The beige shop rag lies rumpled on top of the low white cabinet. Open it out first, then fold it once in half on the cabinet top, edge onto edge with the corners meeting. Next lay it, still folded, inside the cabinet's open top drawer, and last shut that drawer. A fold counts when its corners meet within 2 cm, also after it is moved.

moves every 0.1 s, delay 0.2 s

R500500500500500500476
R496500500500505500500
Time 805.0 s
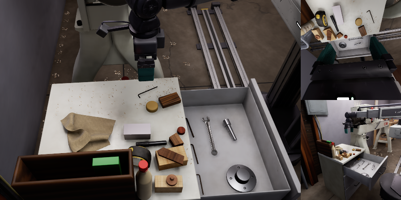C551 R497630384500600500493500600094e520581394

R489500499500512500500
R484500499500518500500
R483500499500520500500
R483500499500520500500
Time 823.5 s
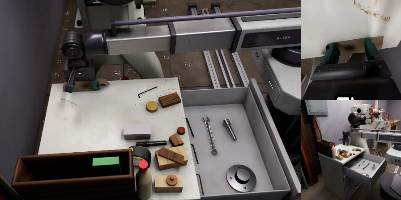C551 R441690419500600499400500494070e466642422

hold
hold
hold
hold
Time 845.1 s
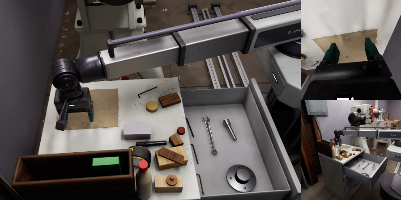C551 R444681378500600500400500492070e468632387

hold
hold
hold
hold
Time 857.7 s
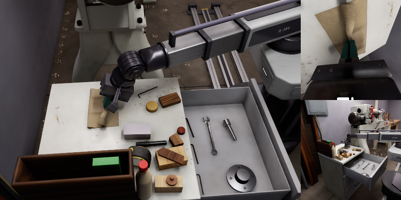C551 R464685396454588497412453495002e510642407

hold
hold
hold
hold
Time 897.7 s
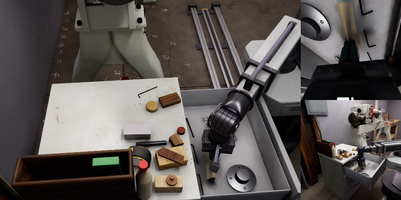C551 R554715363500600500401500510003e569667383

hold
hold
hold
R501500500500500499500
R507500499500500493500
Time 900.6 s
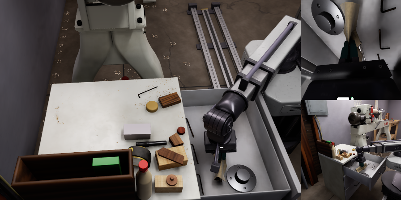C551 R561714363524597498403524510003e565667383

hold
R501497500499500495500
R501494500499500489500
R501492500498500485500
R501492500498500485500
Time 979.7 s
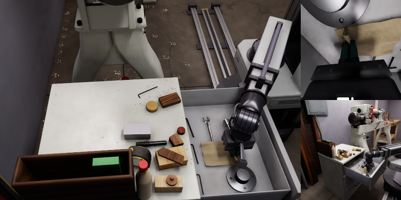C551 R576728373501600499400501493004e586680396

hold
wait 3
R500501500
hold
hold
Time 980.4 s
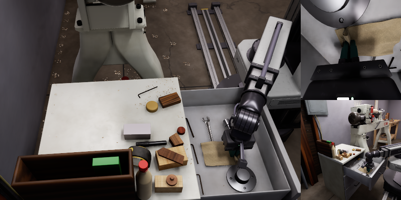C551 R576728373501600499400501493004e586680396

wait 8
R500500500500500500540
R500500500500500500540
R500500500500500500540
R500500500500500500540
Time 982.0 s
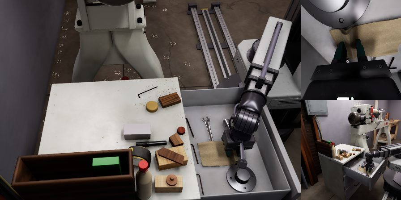C551 R576729373501600499400501493032e586680396

hold
hold
hold
hold
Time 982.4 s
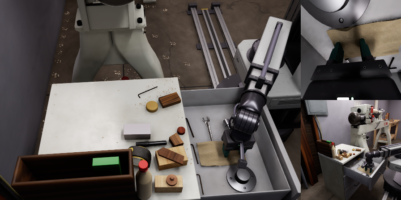C551 R576729373501600499400501493046e586680396

hold
R500499500
R500494500e500494500
R500486500e500486500
R500478500e500479500
R500472500e500476500
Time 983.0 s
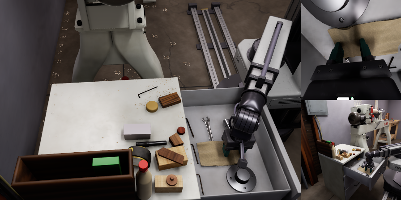C551 R576727373501600499400501493046e586679396

R500469500e500475500
R500469500e500475500
R500469500e500476500
R500469500e500476500
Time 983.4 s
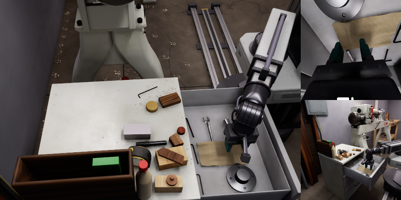C551 R576718373501600499400501493046e586670396

R500470500e500476500
R500469500e500476500
R500470500e500476500
R500471500e500476500
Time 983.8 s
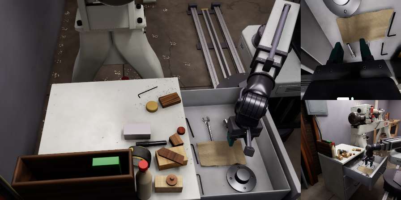C551 R576708373501600499400501493046e586660396

R500475500e500476500
R500483500e500483500
hold
hold
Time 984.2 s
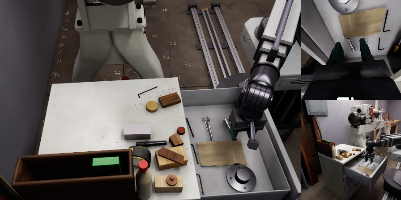C551 R576698373501600499400501493046e586650396

hold
R500500500
hold
R500500500500500500484
R504499500500500506500
R510498500499500514500
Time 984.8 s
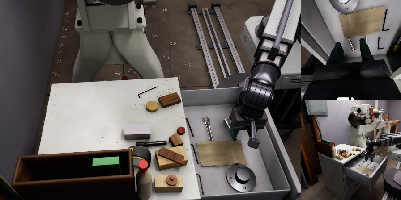C551 R576697373501600499400501493046e586648396

R515496501499500519500
R515495501499500521500
R516492501499500521500
R518490501498500521500
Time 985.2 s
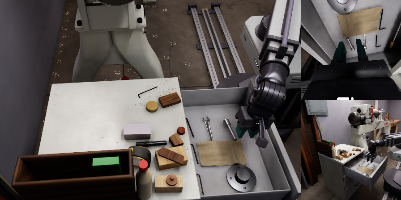C551 R579696373486599499401486493030e595648397

R522487502498500520500
R527485502499500520500
R538486501499500516500
R548489501499501512500
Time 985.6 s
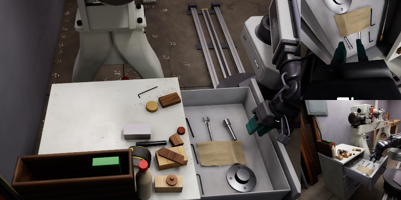C551 R586693374458591497409458493030e611648400

R555493502500501507500
R556498504500500503500
R540500504
R518501502
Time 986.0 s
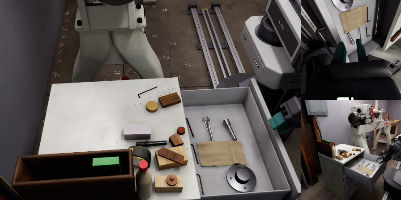C551 R603688374442581496419442495030e630648401

R504501500
hold
hold
hold
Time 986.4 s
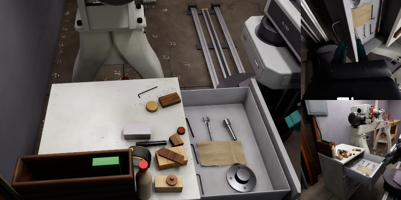C551 R614688375442581496419442494030e638648402

hold
R500504500e500504499
R500510500e500510499
R500518500e500518500
R500525500e499522500
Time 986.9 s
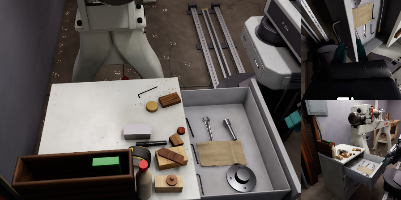C551 R614689375442581496419442494030e638649402

R500531500e498525499
R500531500e498525499
R500530500e498524500
R500529500e499524500
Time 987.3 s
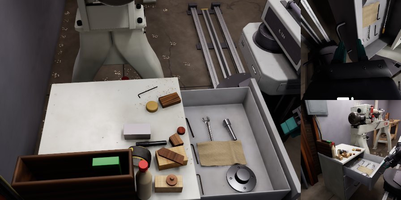C551 R614698375443582496418443494030e638657402

R500528500e500524500
R500529500e500524500
R500526500e501524499
R500520500e502522500
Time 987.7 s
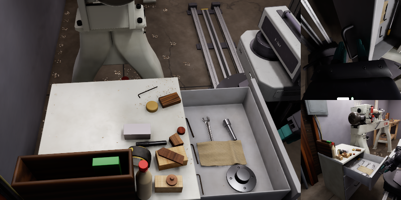C551 R614708375443582496418443494030e638667402

R500511500e502513500
hold
hold
R498499500
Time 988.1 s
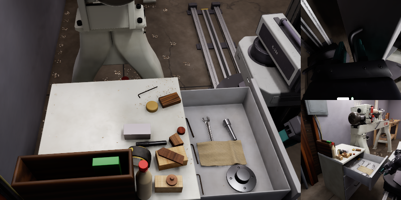C551 R614715375442581496419442494030e638675402

R497500499500500500470
hold
R499500500
hold
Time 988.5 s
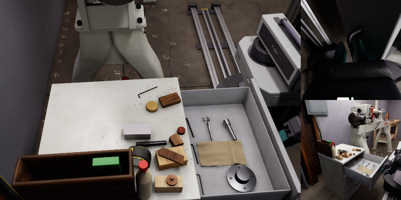C551 R613715375442581496419442494030e638675402

hold
hold
hold
hold
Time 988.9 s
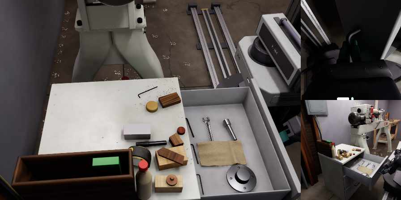C551 R613714375442581496419442494010e638675402

hold
R499501499
R497501499
R495501499
R492501499
R490501498
R488501498
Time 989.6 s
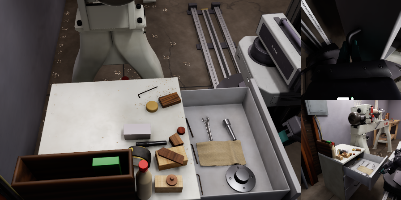C551 R612714375442581496419442493010e637675402

R486501498
R484501498
R483501498
R481501498
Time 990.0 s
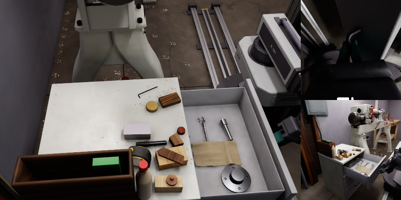C551 R607715375442581496419442493010e634675402

R478501498
R476501498
R475501498
R473501498
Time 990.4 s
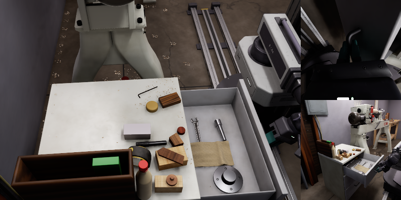C551 R600715374442581496419442493010e629675401

R471501498
R468501498
R467501497
R465500497
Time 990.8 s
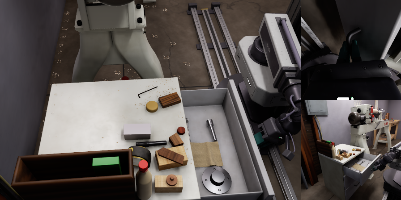C551 R590715374442581496419442493010e621675401

R464500497
R463500497
R464500497
R466500498
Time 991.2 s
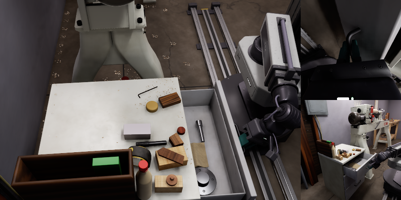C551 R577715373442581495419442493010e611675399

R468500498
R469500498
R471500498
R472500498
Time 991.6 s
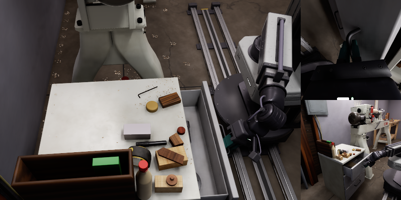C551 R564715372442581495419442493010e601675398

R474500498
R476500498
R478500499
R479500499
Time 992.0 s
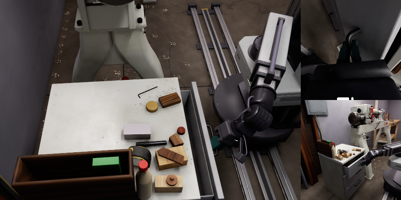C551 R554715371442581495419442493010e593675397

R481500499
R483500499
R484500499
R486500499
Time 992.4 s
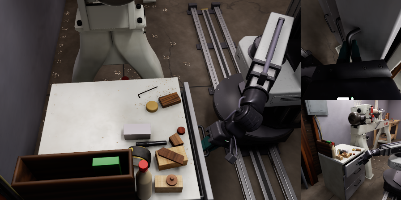C551 R546715370442581495419442493010e586675395

R488500499
R490500500
R491500500
R494500500
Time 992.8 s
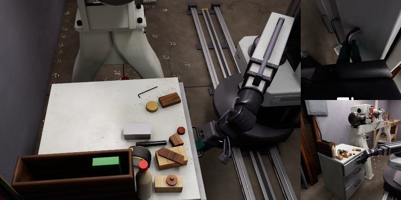C551 R542715370442581495419442493010e582675395

R496500500
R497500500
R498500500
R499500500
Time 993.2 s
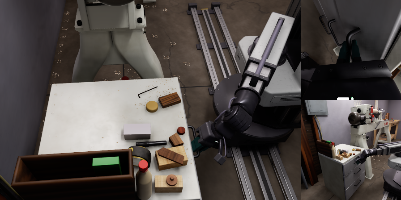C551 R539715370442581495419442493010e579675394

R499500500
R499500500
R498500500
R497500500
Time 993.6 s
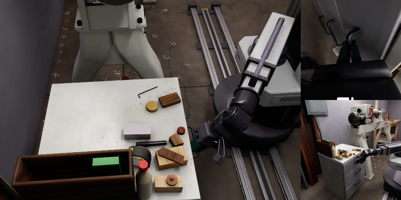C551 R538715370442581495419442493010e579675394

hold
hold
hold
hold
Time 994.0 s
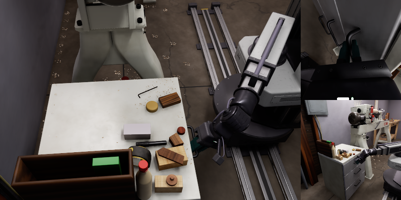C551 R538715370442581495419442493010e578675394

hold
hold
hold
hold
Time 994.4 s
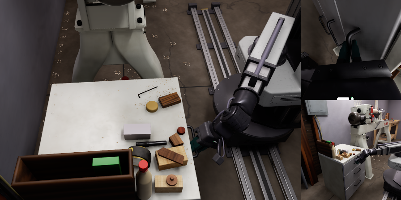C551 R538715370442581495419442493010e578675394

hold
hold
hold
hold
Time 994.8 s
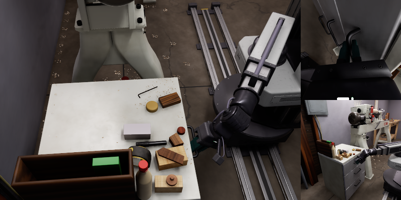C551 R538715370442581495419442493010e578675394

hold
R500500500500500500500
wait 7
R500500500500500500522
hold
hold
hold
hold
hold
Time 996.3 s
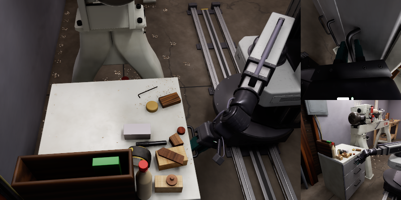C551 R538715370442581495419442493026e578675394

hold
R503496500500501503500
R508491501501502509524
R519488500501502511500
R533489499500501510500
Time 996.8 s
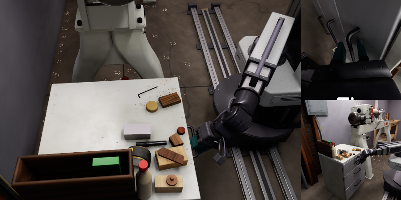C551 R538714370440580496420440494032e579675394

R543490498499500508500
R546491497499500508500
R535494497500500506500
R518497499
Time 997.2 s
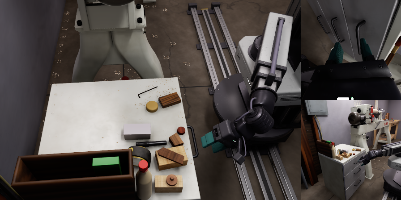C551 R552709369430571496429430495053e593675394

hold
hold
hold
hold
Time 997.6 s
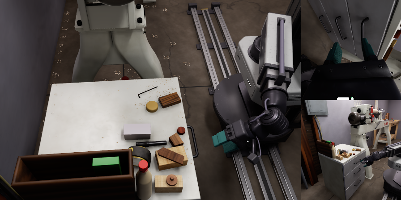C551 R559708369427568496432427495056e602675395

hold
hold
hold
hold
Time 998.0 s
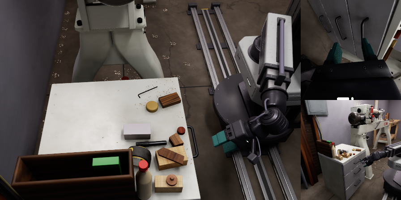C551 R559708369427568496432427495056e601675395

hold
hold
hold
hold
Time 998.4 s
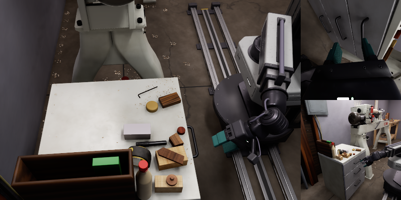C551 R559708369427568496432427495056e601675395

done
